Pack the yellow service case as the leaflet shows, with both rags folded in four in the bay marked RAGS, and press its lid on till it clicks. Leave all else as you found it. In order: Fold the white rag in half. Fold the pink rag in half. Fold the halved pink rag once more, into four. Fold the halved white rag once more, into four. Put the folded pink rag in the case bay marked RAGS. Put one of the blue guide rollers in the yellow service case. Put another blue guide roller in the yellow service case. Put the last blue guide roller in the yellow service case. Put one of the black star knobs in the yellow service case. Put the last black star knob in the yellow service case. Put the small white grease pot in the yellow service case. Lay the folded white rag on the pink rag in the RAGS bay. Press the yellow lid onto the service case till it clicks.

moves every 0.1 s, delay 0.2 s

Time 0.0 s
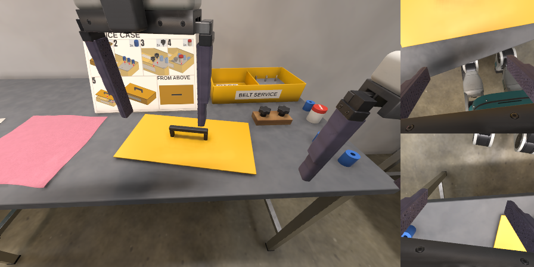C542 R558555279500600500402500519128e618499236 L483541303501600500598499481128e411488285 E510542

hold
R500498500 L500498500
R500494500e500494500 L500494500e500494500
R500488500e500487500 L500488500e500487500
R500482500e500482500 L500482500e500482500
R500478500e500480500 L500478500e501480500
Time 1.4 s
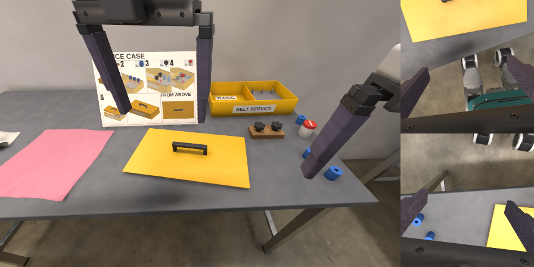C542 R558553279500600500402500519128e618500236 L482539303501600500598499481128e411488285 E510542

R500480500e500480500 L500481500e500480500
R500479500e500480500 L500479500e500480500
R500479500e500480500 L500479500e500480500
R500481500e500480500 L500481500e500480500
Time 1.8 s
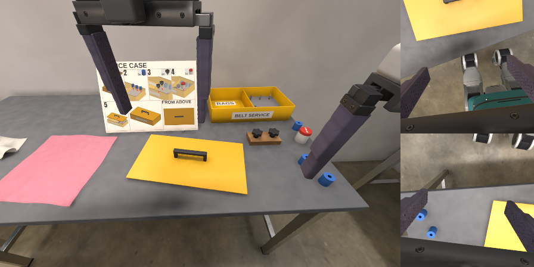C542 R558553279500600500402500519128e618499236 L482539303501600500598499481128e411487285 E510542

R500481500e500480500 L500481500e500480500
R500481500e500480500 L500481500e500480501
R500485500e501481500 L500484500e499481501
R500491500e501486501 L500491500e499486501
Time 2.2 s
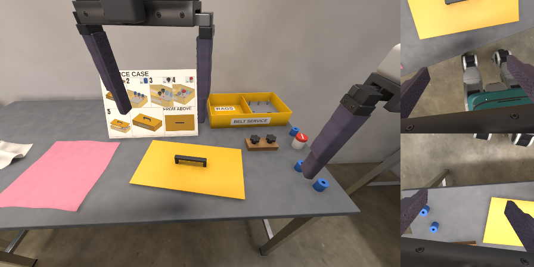C542 R558553279500600500402500519128e618499236 L482539303501600500598499481128e411487285 E510542

L500497500
hold
hold
hold
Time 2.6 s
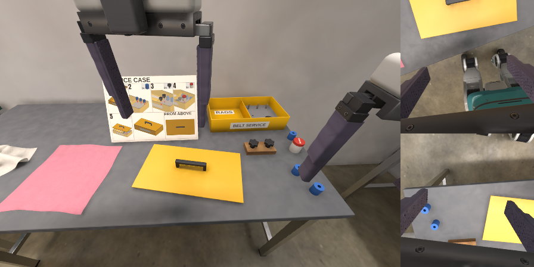C542 R558555279500600500402500519128e618500236 L482541303501600500598499481128e411488285 E510542

hold
E503500
E521500
E552501
E584501
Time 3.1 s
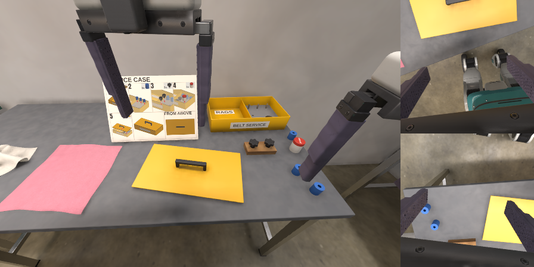C542 R559555278500600500402500521128e618500233 L484541304501600500598499479128e412488287 E512542

E603501
E603501
E583501
hold
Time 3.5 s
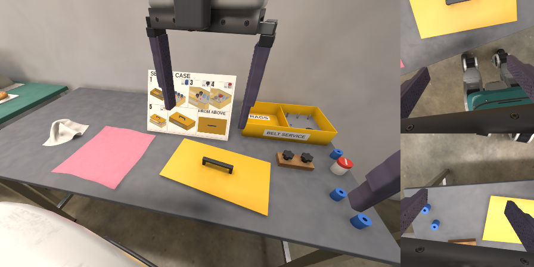C543 R572555255500600500414500552128e613499193 L510541304501600499586499448128e436488312 E531542

hold
hold
hold
hold
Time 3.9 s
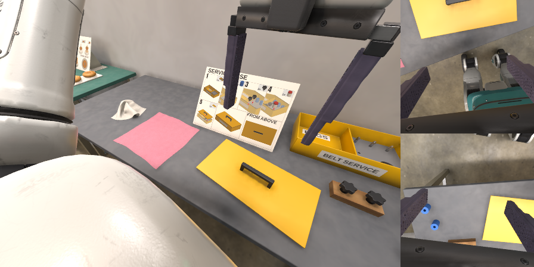C543 R576555238500600500428500570128e602499168 L527541299500600499572499430128e457488324 E544542

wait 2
B499500501
B496500506
B492500514
B486500523
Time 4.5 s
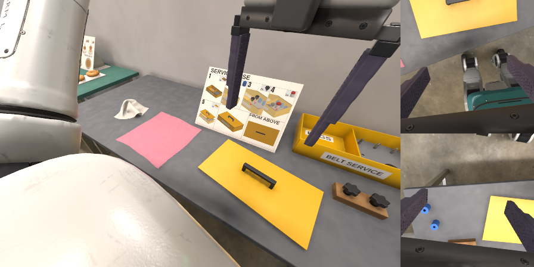C543 R576555238500600500428500570128e602499168 L527541299500600499572499430128e458488324 E544542

R499499500 B480499532
R499499500 B475499540
B470499547
L499500500 B466499554
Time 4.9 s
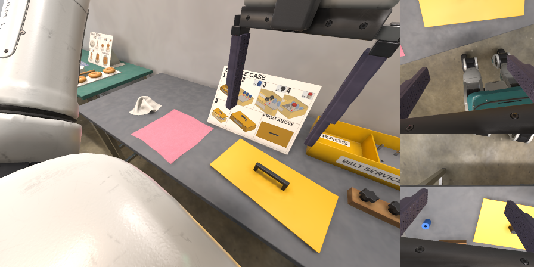C543 R576555238500600500428500570128e602499168 L527541299500600499572499430128e457488324 E544542

R499500500 B462498561
B459497567
R500500500 B456497571
B454497575
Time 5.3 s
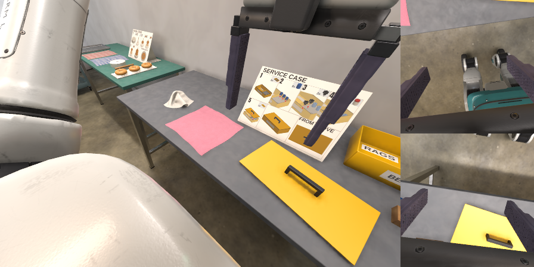C543 R576555238500600500428500570128e602499168 L527541299500600499572499430128e457488324 E544542

L499499500 B452496578
B451496579
B450496580
B450496581
